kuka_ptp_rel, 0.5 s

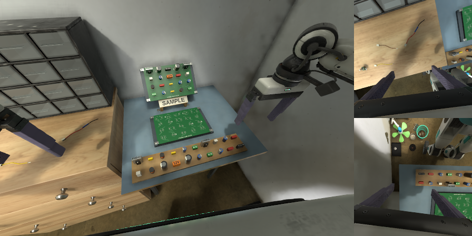R joints 83 72 -71 114 -87 102 -139, 397 -348 986, 0 0 -100, -1 100 0, 128. L joints 88 80 -66 125 -77 109 -133, 330 350 1036, 0 0 -100, 0 -100 0, 128. Torso joints 364. Base. Head -8 49. Camera 147 -11 1330, 65 -9 -75, -14 -99 0

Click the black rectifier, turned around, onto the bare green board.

R: PTP_REL {A1 -6.57, A2 2.86, A3 -2.74, A4 10.86, A5 -4.43, A6 -7.48, A7 3.86}
R: GRIP(88.0)
L: PTP_REL {A1 0.00, A2 -0.05, A3 -0.02, A4 -0.04, A5 -0.02, A6 0.01, A7 0.01}
